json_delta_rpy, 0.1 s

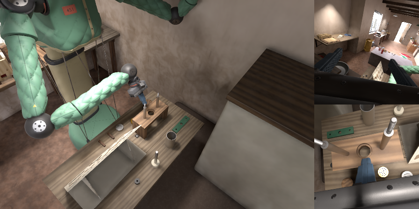R 611 10 190, 54 0 -84, 0 -100 0, 0. L 703 410 855, 41 -91 -7, -91 -42 0, 110. Camera 1096 -593 1084, -36 54 -76, 79 60 6

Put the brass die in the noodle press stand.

{"right": {"position": {"x": 5.6, "y": 1.1, "z": -2.5}, "rotation": {"roll": 0.2, "pitch": -0.1, "yaw": -0.4}}, "left": {"position": {"x": 0.0, "y": -0.3, "z": 0.1}}}
